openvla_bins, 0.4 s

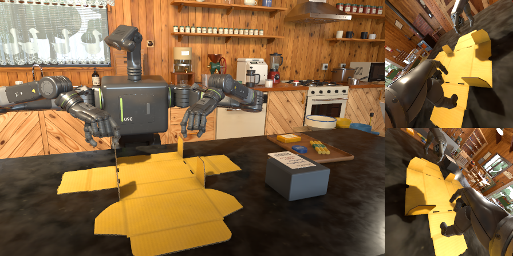R -270 46 809, 20 96 20, 94 -13 -32, 41, tips 15 8 118, 15 86 119, 6 43 75, -10 40 66, -21 39 59. L 0 26 894, -15 98 10, 60 1 80, 41, tips 16 -8 118, 15 -86 119, 6 -43 75, -10 -40 66, -21 -39 59. Base. Camera 353, 1 -96 -27

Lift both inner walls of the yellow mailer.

89 158 86 128 84 109 110 128 128 128 128 128 128 128 128 128 128 128 128 128 128 128 188 150 116 122 172 145 110 128 128 128 128 128 128 128 128 128 128 128 128 128 128 128 128 128 128
